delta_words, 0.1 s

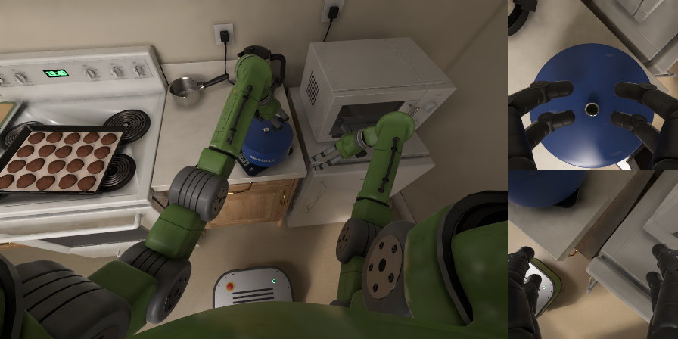R 264 607 442, -36 87 35, 69 0 72, 126, tips 19 -74 147, 18 74 147, -18 74 147, -18 -74 147. L 59 535 526, 25 92 30, 76 0 -65, 39, tips 18 28 131, 18 -28 131, -18 -28 131, -18 27 131. Camera 690, 0 86 52, 100 0 0

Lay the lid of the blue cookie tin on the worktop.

R left 1 near 1t500499501i500499500m500500500r500500500 L left 1 down 12 near 1 tipaway 0 open 1t500500500i500499500m500499500r500500500
